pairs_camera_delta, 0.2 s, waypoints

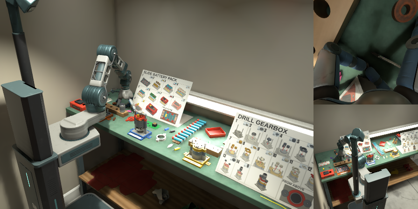R -223 32 1858, -1 91 42, 76 -26 59, 5, tips 0 -12 128, 125 0 137, 0 12 128, -126 0 136. Base. Camera 791, 1 -91 -41

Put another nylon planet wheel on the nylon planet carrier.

position x=+0 y=+1 z=+0 rotation rx=-0.4 ry=+0.0 rz=+0.0 grip=-5 thumb thumb_x=+0 thumb_y=+2 thumb_z=-2 index index_x=-7 index_y=+0 index_z=+6 middle middle_x=+0 middle_y=-3 middle_z=-3 ring ring_x=+6 ring_y=+0 ring_z=+7 | base forward=+0 left=+0 turn_left=+0.0
